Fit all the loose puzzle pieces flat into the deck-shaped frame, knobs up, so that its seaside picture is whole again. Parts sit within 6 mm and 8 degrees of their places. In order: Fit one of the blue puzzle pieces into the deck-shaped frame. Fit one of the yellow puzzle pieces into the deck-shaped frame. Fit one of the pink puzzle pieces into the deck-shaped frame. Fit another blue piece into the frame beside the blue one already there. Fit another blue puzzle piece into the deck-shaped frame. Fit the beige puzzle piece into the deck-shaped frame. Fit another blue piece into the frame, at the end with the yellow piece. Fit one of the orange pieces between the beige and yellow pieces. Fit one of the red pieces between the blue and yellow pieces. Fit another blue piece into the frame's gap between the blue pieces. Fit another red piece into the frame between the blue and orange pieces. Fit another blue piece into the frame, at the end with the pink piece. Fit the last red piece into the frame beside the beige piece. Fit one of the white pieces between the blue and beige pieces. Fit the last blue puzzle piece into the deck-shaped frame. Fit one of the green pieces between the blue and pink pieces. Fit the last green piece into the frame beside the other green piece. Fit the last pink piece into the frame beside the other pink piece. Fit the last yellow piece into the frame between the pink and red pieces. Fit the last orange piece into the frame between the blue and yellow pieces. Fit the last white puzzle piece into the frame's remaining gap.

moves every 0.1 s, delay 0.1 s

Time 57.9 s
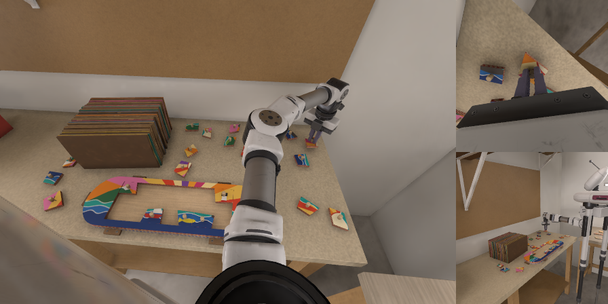C546 R586638398500600501570501428010e518574338 E525547

R467474483500513500500
R451485476499518500500
R442494471499522501500
R436500467499524501500
R435501466499525501500
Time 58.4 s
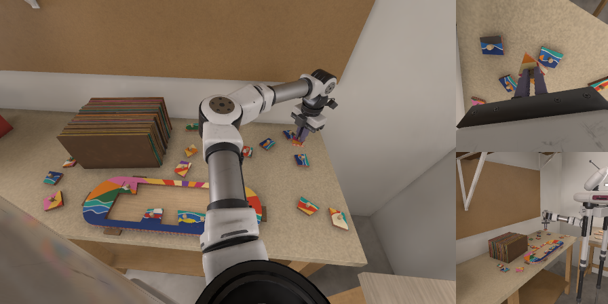C546 R564629387500600501546501411010e492565338 E525547

R435501466499525500500
R435500467499525500500
R435500467499525501500
R435500467499525501500
R435501467499525500500
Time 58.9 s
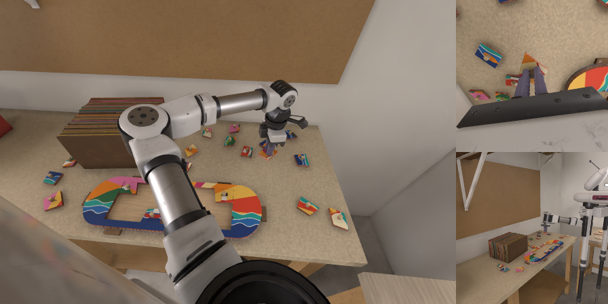C546 R528629369500600501500501400010e451562320 E525547

R435501467499525500500
R435501466499525501500
R435500466499525501500
R435500467499525501500
R435501468499525500500
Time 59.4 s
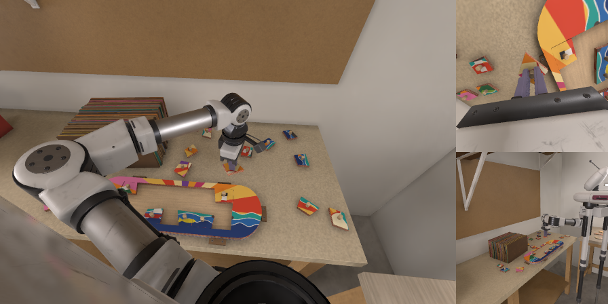C546 R495629352500600501458501409010e426562293 E525547

R438503469499524500500
R444507471499522500500
R456513477500517501500
R469519484500512501500
R483520492
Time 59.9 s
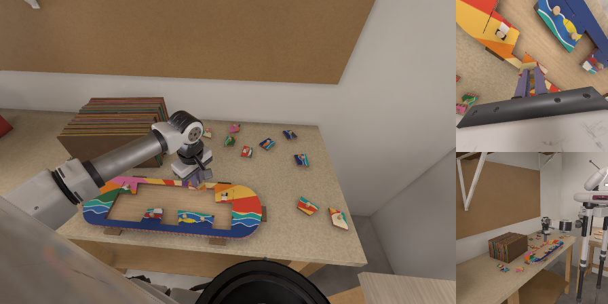C546 R471632340500600501431501428010e416566269 E525547

R494517497499502500500e498512496
R499510500
hold
R500500500
hold
hold
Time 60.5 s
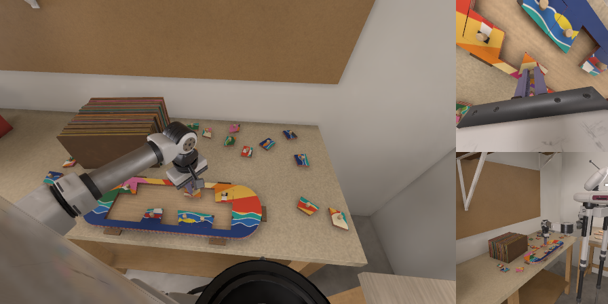C546 R468638339500600500428500430010e415570265 E525547

hold
R500501500
R500502499
R500503499500500499500
R500504499
R500504500
R500505500
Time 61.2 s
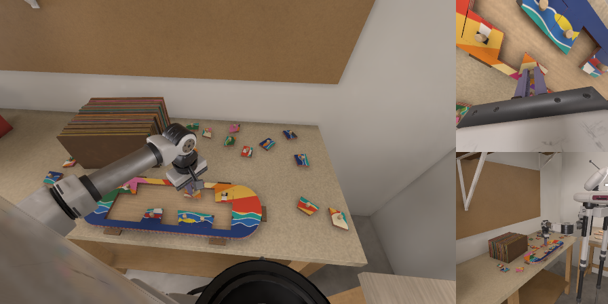C546 R468639339501600500428501430010e415571265 E525547

R500505501
R500505501
R501504502
R501504501
R500504501
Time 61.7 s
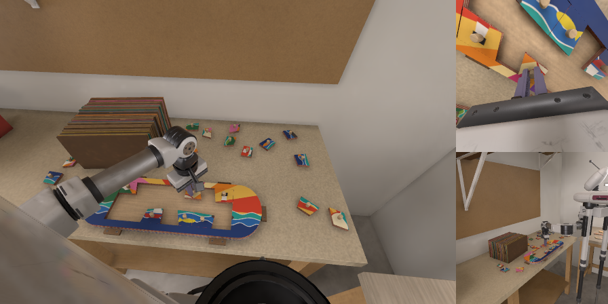C546 R468642339501600500428500430010e415572265 E525547

R500504500
R500500500
hold
hold
hold
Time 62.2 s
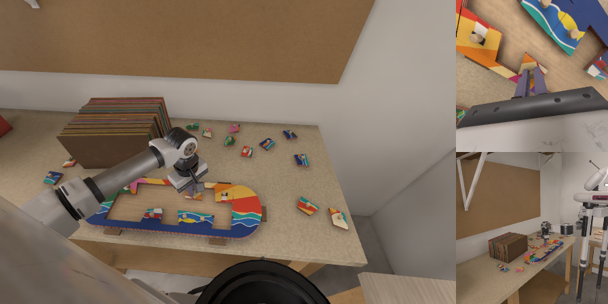C546 R468642339501600500428501430010e415572265 E525547

hold
hold
R500500500500500500514
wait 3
R500500500500500500508
R500496500
R500490500
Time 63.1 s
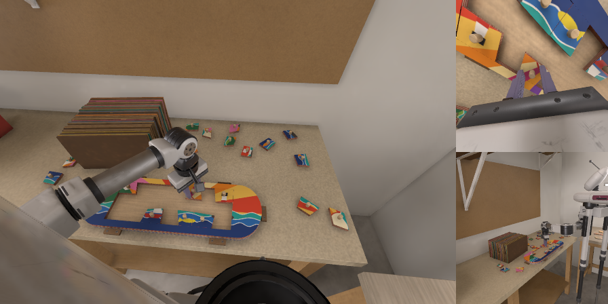C546 R468642339501600500428501430032e415572265 E525547

R505483504
R513478510501500501500
R525479520502500502500
R537485530502500503500
R547492538503499503500
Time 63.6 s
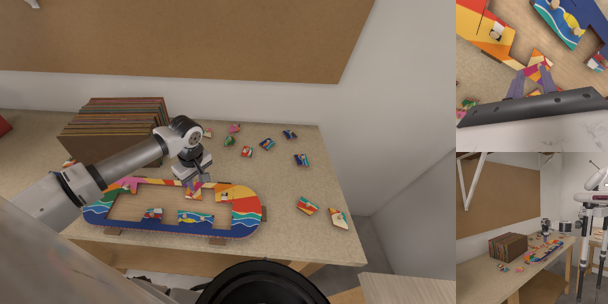C546 R475633344499600501428501430032e418566277 E525547

R552497542503500503500
R555500543504500503500
R556500544504500503500
R556500544504500503500
R555500544504500503500e548502552
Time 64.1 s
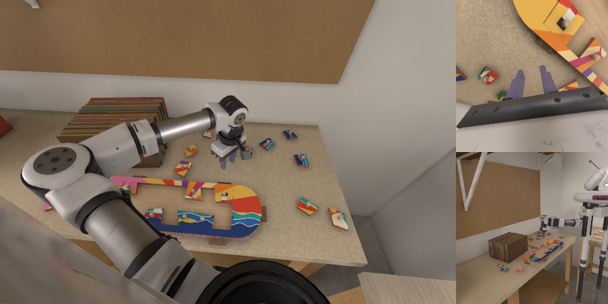C546 R502632366493600507429500430032e437564309 E525547

R555500544504500503500e552504548
R555500544504500503500
R555500544504500503500
R555500544505500503500
R555500544505500503500
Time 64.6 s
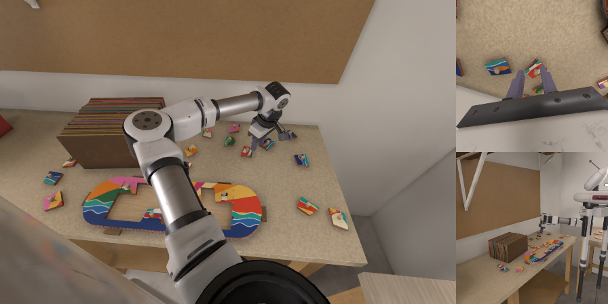C546 R531632388487598512429500430032e467566331 E525547

R555500544504500503500
R554501544504500503500
R553503543504500503500
R546507538504500503500
R536512531503500503500
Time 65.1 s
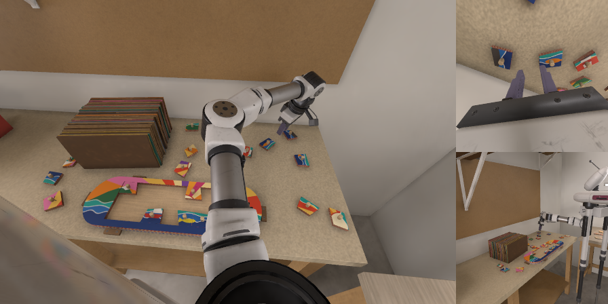C546 R557633407482597518429500429032e497568339 E525547

R522514521503500502500
R511515511
R502511505
hold
hold
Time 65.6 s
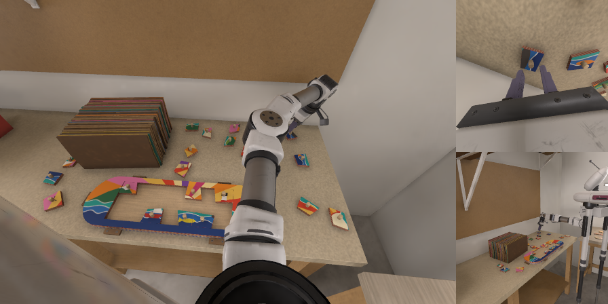C546 R568639416479596521429500429032e518574338 E525547

hold
hold
hold
R500503500
R500506500
R500510500
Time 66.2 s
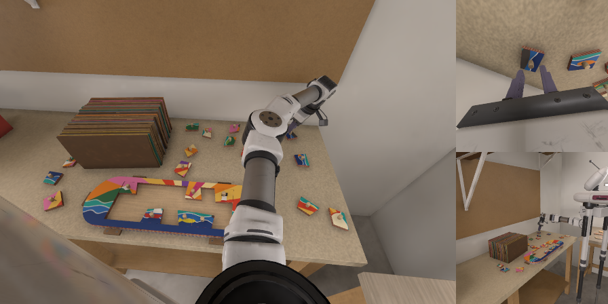C546 R568639417480596521429501429032e518574338 E525547

R500512501
R500511500
R500509500500500500468
hold
hold
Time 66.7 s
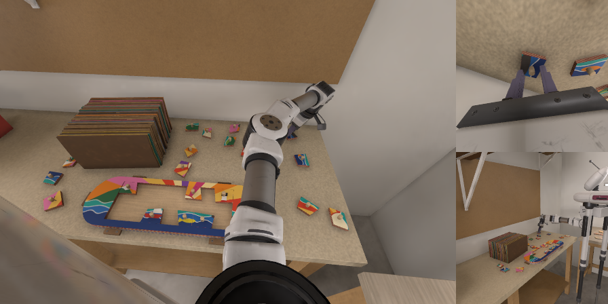C546 R568645417479596521429500429032e518577338 E525547

hold
hold
R500500500
R500499500
R500493500
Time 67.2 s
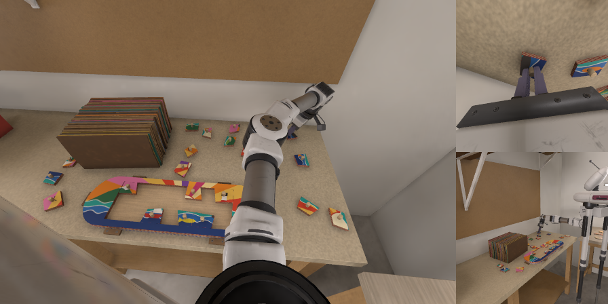C546 R568645417479596521429500429010e518577338 E525547

R500486500
R498475497500499500500
R495468492500498500500
R487468483500494500500
R479476471499490500500
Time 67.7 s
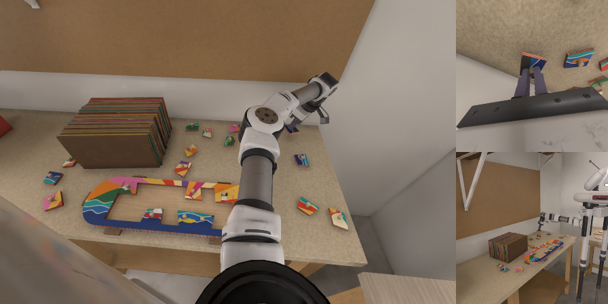C546 R565633413479595521432501427010e512570339 E525547

R470487459499486500500
R463494450499483500500e441489496
R459499445499481500500e441493493
R459500443499480500500
R459501442499480501500
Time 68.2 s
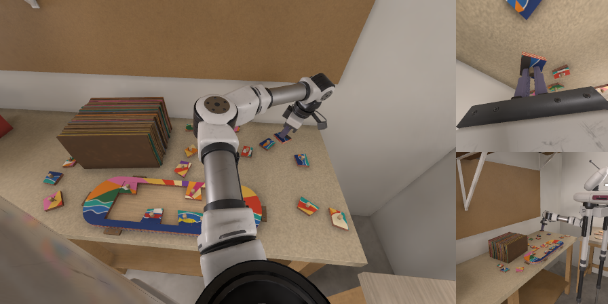C546 R547629389474596514456501410010e483563336 E525547

R459501443499481501500
R459501443499481500500
R459501443499480500500
R459501443499480500500
R459500443499480500500
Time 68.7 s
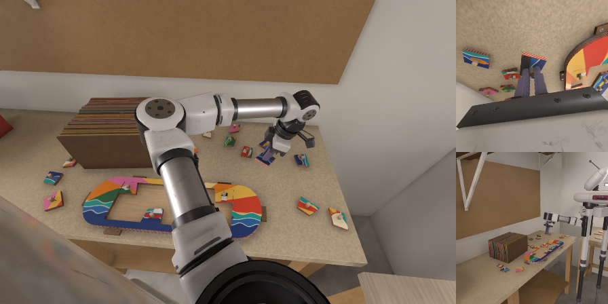C546 R528629363471596506485501401010e464560328 E525547

R459500443499480500500e456498469
R459500443499481500500e456500465
R460501443499481500500
R460501443499481500500
R461503445499481500500
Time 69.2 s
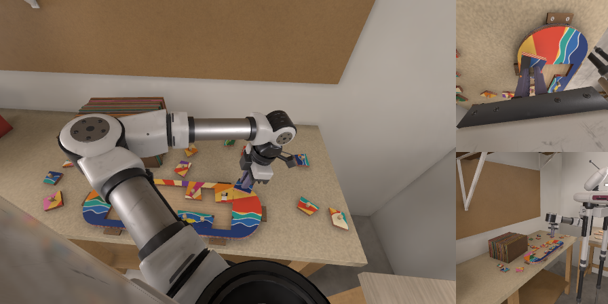C546 R505628332471596495521501402010e437558306 E525547

R464506450499482500500
R472512460499486500500
R481517472499490500500
R490519485
R496516494500498500500
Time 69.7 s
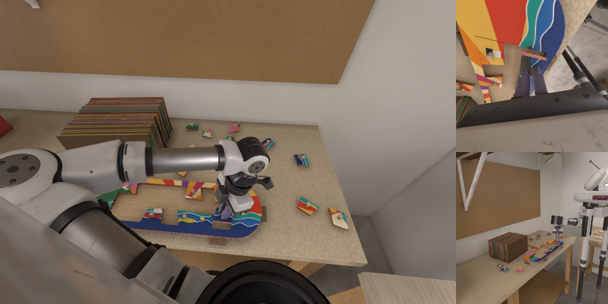C546 R493635314473596488542500409010e425559290 E525547

R499510498
hold
hold
R500499501
hold
hold
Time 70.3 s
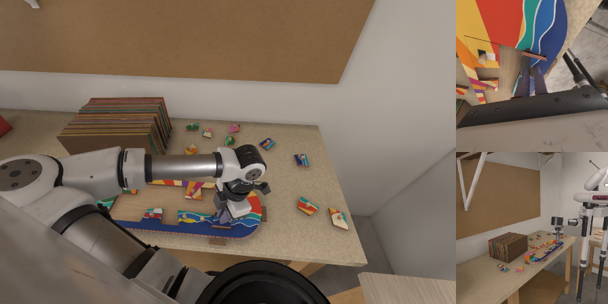C546 R492637314473596488542500409010e425560290 E525547

R500500500500499500500
R499501499500498500500
R499502499
R500503499
R500504500
R500505500
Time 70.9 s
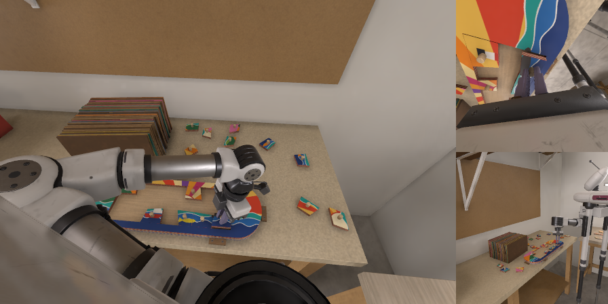C546 R492638313474596488544500410010e425561290 E525547

R500506500
R500505499
R500504499
R500504500
R500504500
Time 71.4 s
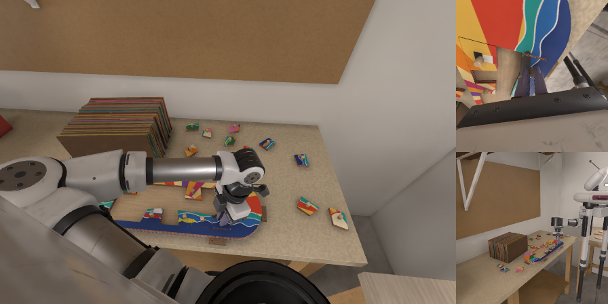C546 R492641313474596488544500410010e425562290 E525547

R500504500
R500503500
R500500500
hold
hold
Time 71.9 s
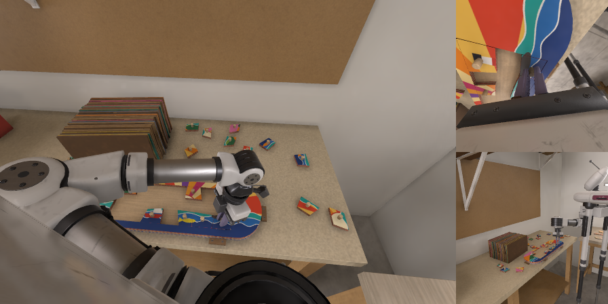C546 R492641313474596488544500410010e425562290 E525547

hold
hold
hold
R500500500500500500514
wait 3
R500498500500500500508
R500493500
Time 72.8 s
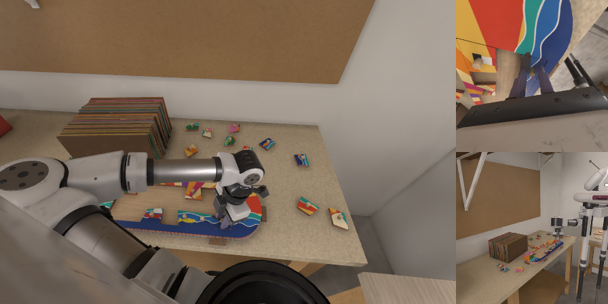C546 R492641313474596488544500410032e425562290 E525547

R499486503
R494481512501500499500
R488479523501500498500
R480484538502500496500
R475490551502500495500
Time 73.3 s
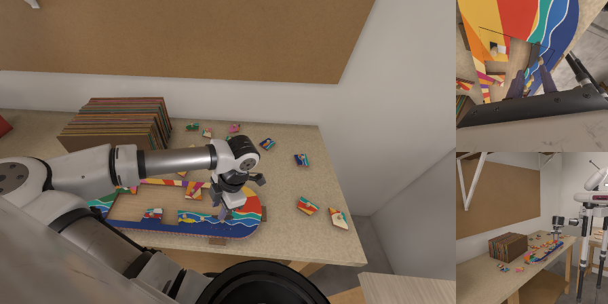C546 R488633322476597489544501410032e423558285 E525547

R470496559503500494500
R468499563503501494500
R467500565504501494500
R468500565504501493500
R467501565504501493500
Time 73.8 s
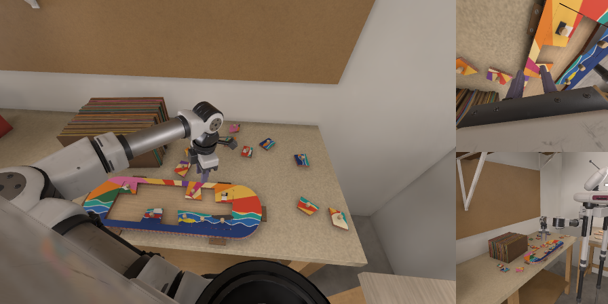C546 R472632354488599494543500410032e423563286 E525547

R468501565504501494500
R468502564504500494500
R471505560504500494500
R476511549503501495500
R483515536503501497500
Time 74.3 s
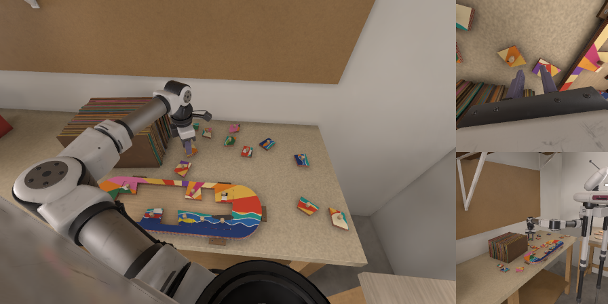C546 R458633382498600498543499410032e427569296 E525547

R491516521
R496514510
R499509503
hold
hold
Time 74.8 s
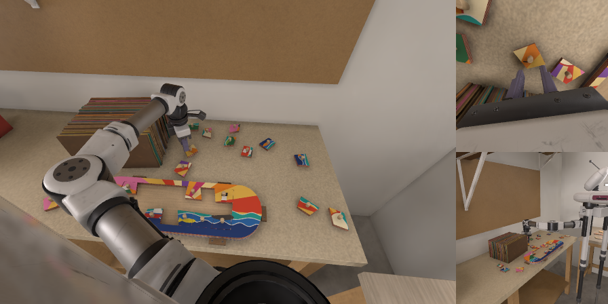C546 R454639390500600500542500409032e430574302 E525547

R501500500
R503502501
R506505502
R510509504
R511512505
R509512504
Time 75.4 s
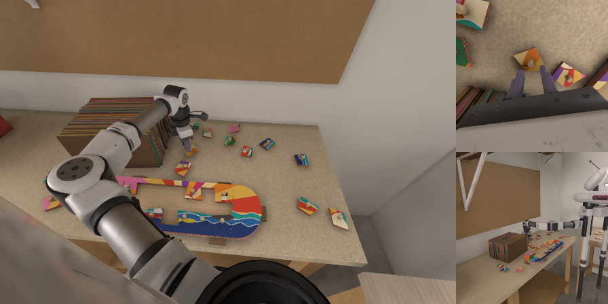C546 R457642391500600500542501409032e432575304 E525547

R505509502500500500468
R502505501
hold
hold
hold
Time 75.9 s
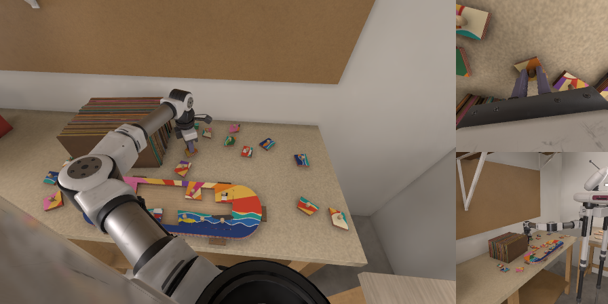C546 R459645392500600500542501409011e432577305 E525547

hold
R500499499
R500493500
R500486499e499497499
R501477496500498500500
R504472490500495500500
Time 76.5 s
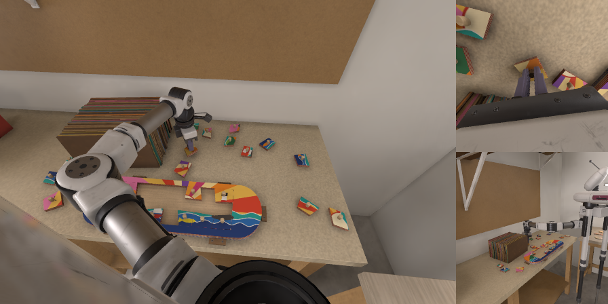C546 R459642391500600500542501409010e432575304 E525547

R509473478500489500500
R515479465500483499500
R519489452499476499500
R523495444499471500500
R525499439499469500500
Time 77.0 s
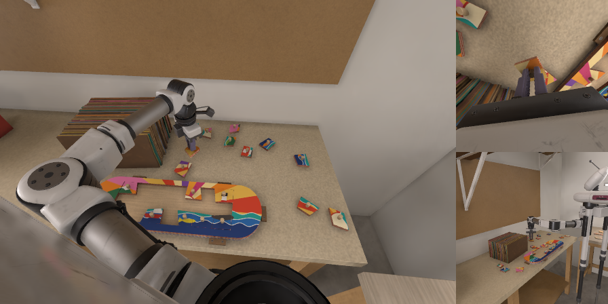C546 R465631375500600501566501425010e424568291 E525547

R526501438500469500500
R525502440500470499500
R524504443499471499500
R520510453499476499500
R515515465499482500500
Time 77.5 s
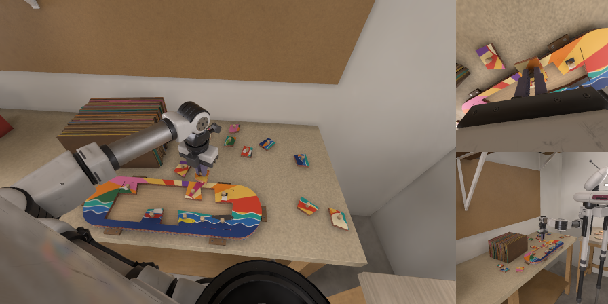C546 R476631348499600501593501464010e419565277 E525547

R509516480499490500500
R504513491500495499500
R501508497
hold
hold
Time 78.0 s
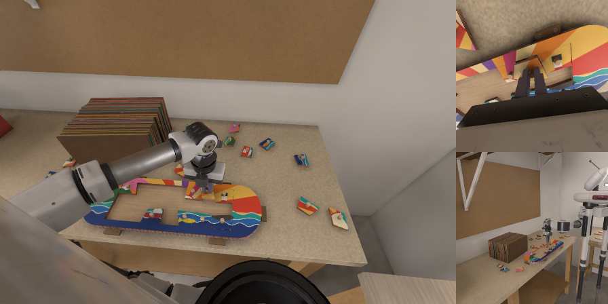C546 R480638338500600500598500481010e417567273 E525547

R500500501
hold
R500501501
R500502501499500501500
R500504501
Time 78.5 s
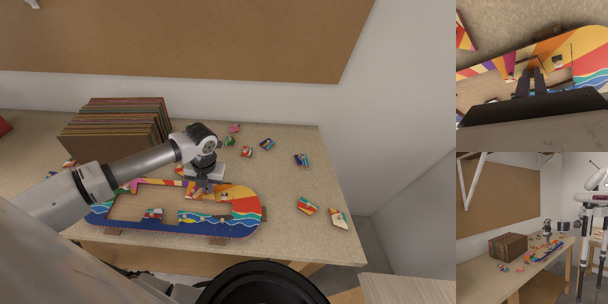C546 R480638338500600500598500481010e417567274 E525547

R499505501
R499505500e499507499
R500505500
R500500500e500498500
hold
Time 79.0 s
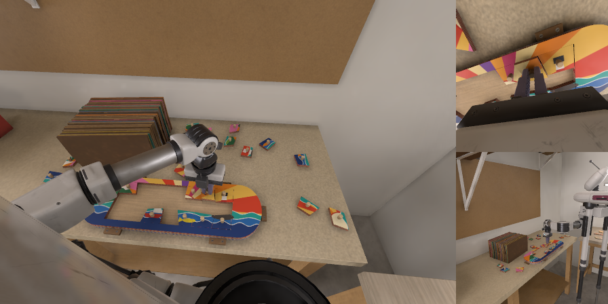C546 R480640338499600500598501481010e417568274 E525547

hold
hold
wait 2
R500500499
R500501499
hold
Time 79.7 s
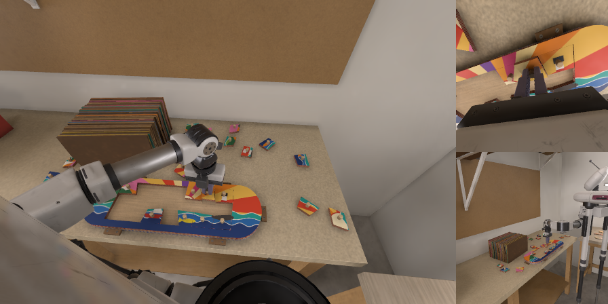C546 R480640338499600500598501481010e417568274 E525547

R500502500
hold
hold
hold
R500501500
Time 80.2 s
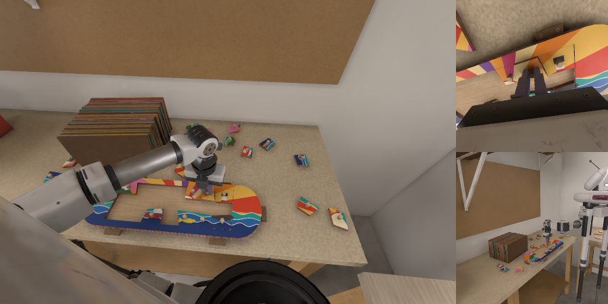C546 R480640338499600499598501481010e417568274 E525547

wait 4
R500501500
R500502500
R500502500
R500502500
hold
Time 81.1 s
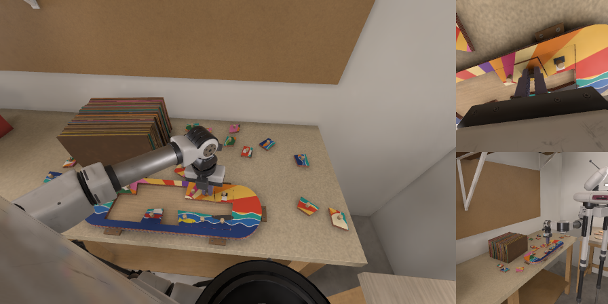C546 R480641338499600499598501481010e417569274 E525547

hold
hold
R500497500497500500500
R500494500495500501500
R500493500494500501500
R500494500494500501500
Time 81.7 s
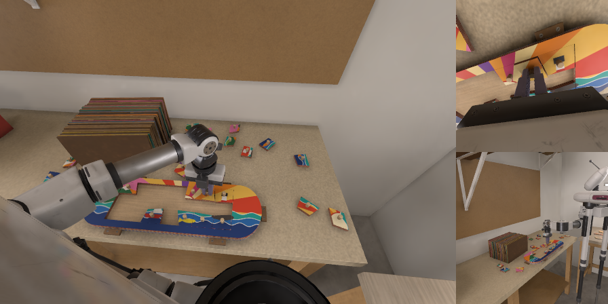C546 R480640338499600496598500481010e418568276 E525547

R500495500493500501500
R501496500493500501500
hold
hold
hold
